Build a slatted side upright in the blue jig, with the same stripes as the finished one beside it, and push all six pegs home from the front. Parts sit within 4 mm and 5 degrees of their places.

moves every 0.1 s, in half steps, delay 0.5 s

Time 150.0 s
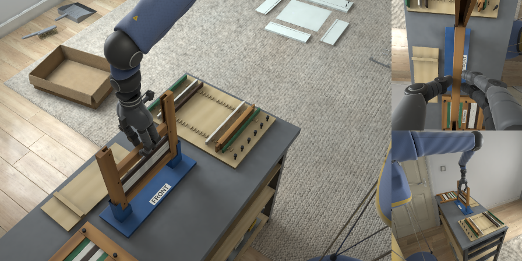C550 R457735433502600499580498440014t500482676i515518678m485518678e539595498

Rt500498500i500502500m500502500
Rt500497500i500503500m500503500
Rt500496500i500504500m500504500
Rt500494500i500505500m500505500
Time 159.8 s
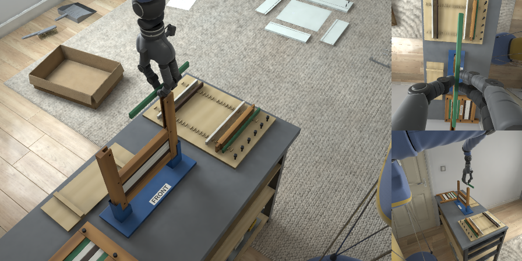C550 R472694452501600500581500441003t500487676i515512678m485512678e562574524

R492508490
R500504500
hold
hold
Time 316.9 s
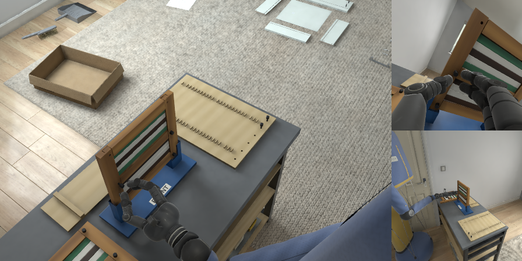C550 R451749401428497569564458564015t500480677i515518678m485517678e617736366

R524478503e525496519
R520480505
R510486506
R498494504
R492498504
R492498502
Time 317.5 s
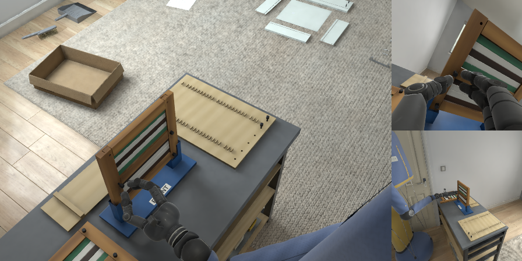C550 R452748402428497569564458564014t500481676i515518678m485517678e618737366

R494498502
R494498504
R492498504
R490498506
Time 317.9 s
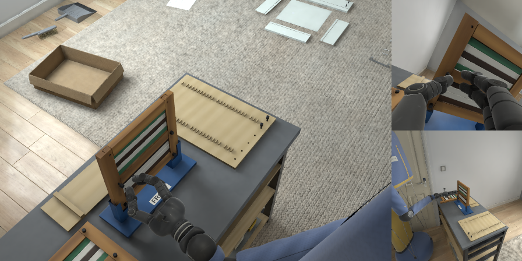C550 R455745403428497569564458564014t500481676i515518678m485517678e621736369

R490498506
R490498504
R492498502
R494498502
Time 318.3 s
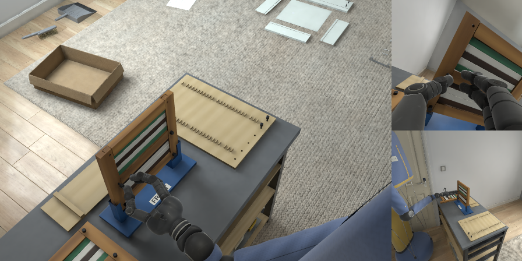C550 R454745405428497569564458564014t500481676i515518678m485517678e620736369

Rt500499501
hold
Rt500498501
R498498500
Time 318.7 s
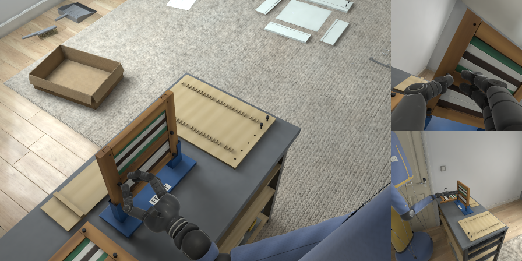C550 R452745406428497569564458564014t500481676i515518678m485517678e618735369

R504498494t500497501
R517498487t500495501i500502500m500503500e514502505
R537498479500498498500t500497500
R553500480502496494500t500499500
R560504506503490484500
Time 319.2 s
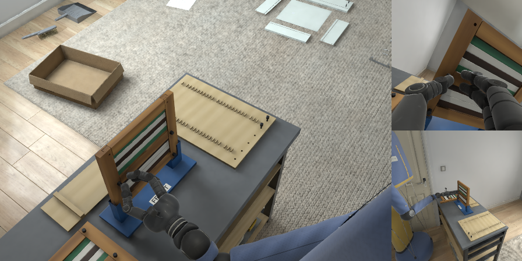C550 R451745406428497569564458565013t500482676i515518678m485517678e618735369

R563508538501484476500e595470590
R562510558503480472500e600454614
R560512564503478470500e600444614
R558512562501478468500e598436610
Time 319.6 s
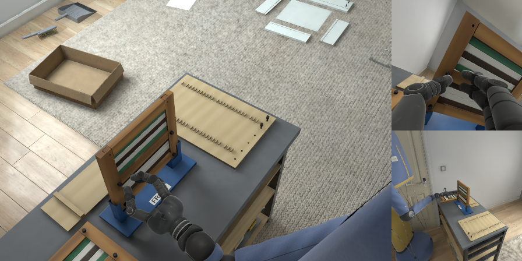C550 R456745404428498569563458565018t500478677i515519678m485519678e622736370

R558508560501478468500e592426605
R560508560503478468500e588418601
R560510562501478468500e582412599
R558510560501478468500e573408593
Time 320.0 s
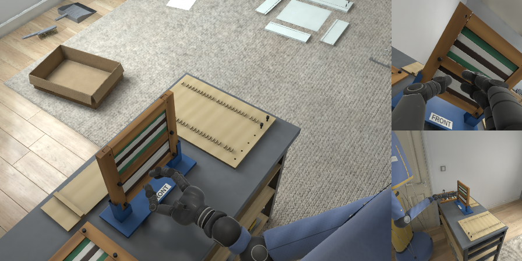C550 R469747410421509561549448570019t500479677i515520678m485520678e642731386

R558508562501476468500e565406586
R558510564501476468500e557404580
R558510562501478468500e545404574
R560510562501478466500
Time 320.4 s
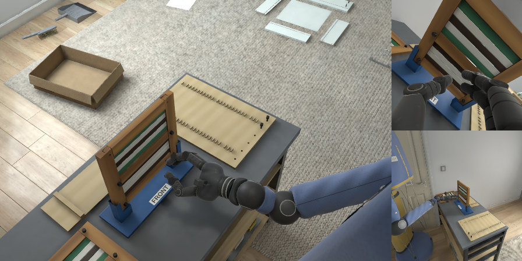C550 R483751424417527548523438575019t500479677i515520678m485520678e661716408

R558512560499478466500
R558510562499478466500e514416557
R558510562499478466500e502418554
R558510562501478466500e494424550
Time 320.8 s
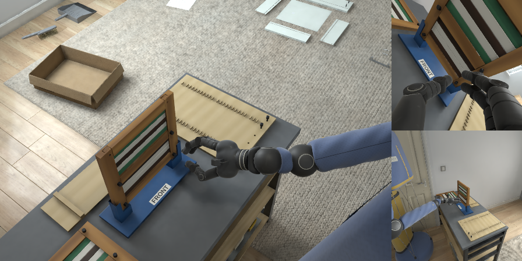C550 R496754437419546536496435576019t500479677i515520678m485520678e675697425

R556510562501478466500e486430548
R556510562499478466500e478434545
R556510562499480466500e472440541
R556510562501480466500e467444537
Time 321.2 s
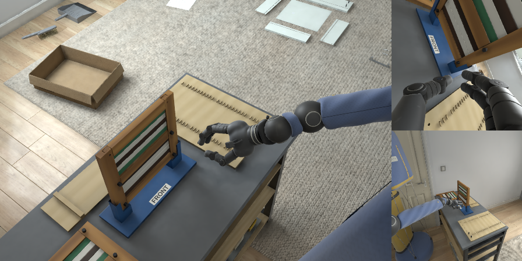C550 R510757451427564524469438572019t500479677i515520678m485520678e681679437

R556510560501478466500
R554510560501478466500
R554510560501480466500
R556510560501480466500e441456532
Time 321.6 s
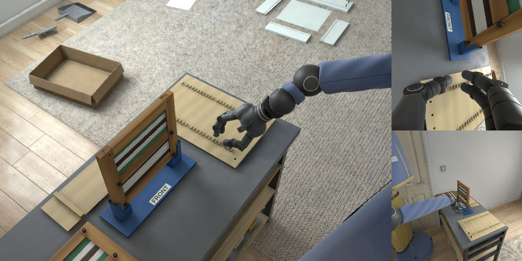C550 R523761464441580514444447564019t500479677i515520678m485520678e680664447

R556510560501480466500
R554510560503480466500
R552512560503480466500
R546516552501482470500
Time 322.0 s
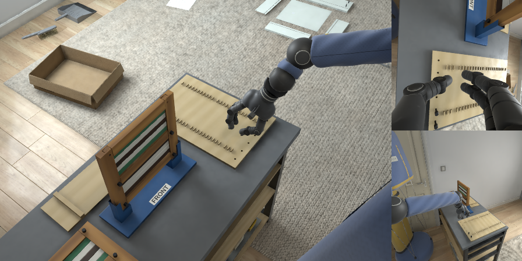C550 R536764478460591507424462553019t500479677i515520678m485520678e674653454

R540524544501484474500
R523530527503490482500
R506530508e466508501
R500518500
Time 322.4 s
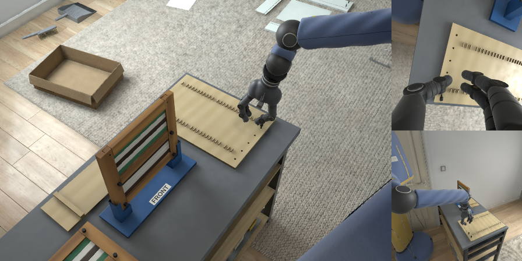C550 R550767491482598504410482539019t500479677i515520678m485520678e663645459

hold
hold
hold
hold
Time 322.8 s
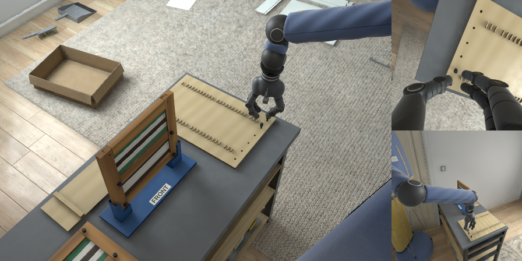C550 R559773501499600503404498528019t500479677i515520678m485520678e652643462

R498496498
hold
hold
hold
hold
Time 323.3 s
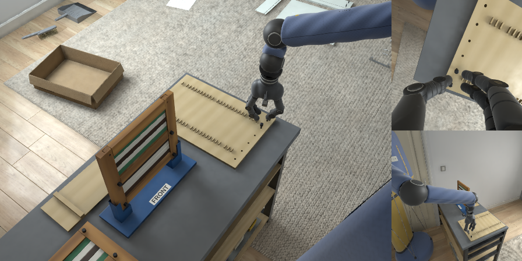C550 R559776501500600504404499528019t500479677i515520678m485520678e650644462

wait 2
R498512498
R498526498
R500532496
R500528498
R500522496
R498514496t500505500i500496500m500496500
R498508498i500495500
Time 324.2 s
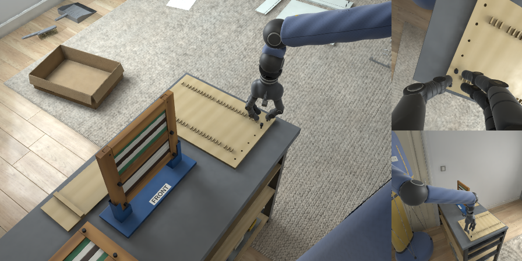C550 R559777501500600504404499528019t500479677i515520678m485520678e650644461

Rt500505500i500495500m500496500
R500498498t500505500i500495500m500496500
R500500498t500505500i500495500m500496500
Rt500505500i500495500m500496500
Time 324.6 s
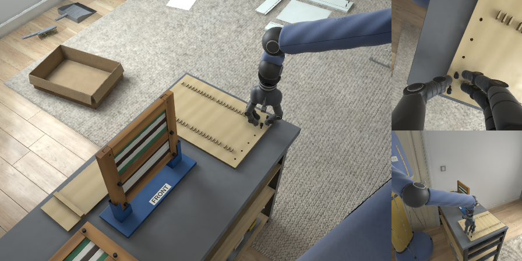C550 R559784501500600504404499528019t500479677i515520678m485520678e648648460

Rt500500499i500500499m500495501
Rt500499499i500500499m500496500
Rm500495500
R498494496t500505499i500496499m500499499
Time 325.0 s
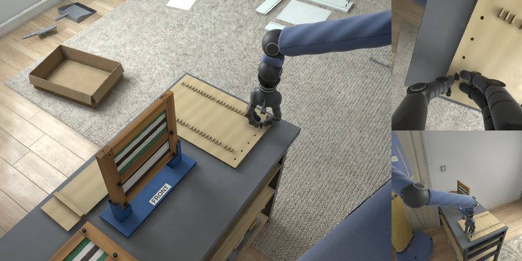C550 R559785501500600504404499528008t500484677i515515678m485515678e648649460

R498486496t500509497i500493498m500497498
R500474498t500512496i500491497m500495497
R500466498i500490497
R498462496500500502500t500508497i500489496
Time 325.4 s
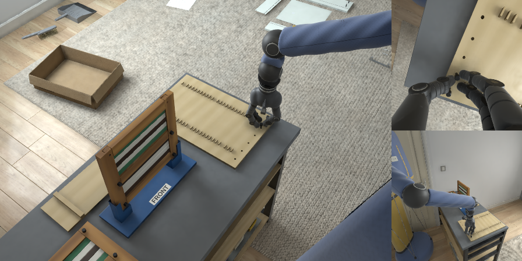C550 R559785501500600504404499528005t500486677i515514678m485511679e648649460

R489454486500504506500t500507497e518482505
R477448473500510512500e528484503
R462450457499514520500
R450458442497518526500
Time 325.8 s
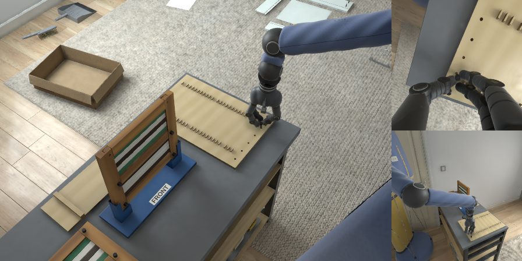C550 R559783501500600504404499528000t500489676i515515678m485507677e649648460

R444462434497520530500
R442462434497520530500
R442462436497520530500e549524482
R442464436497520532500e547526480
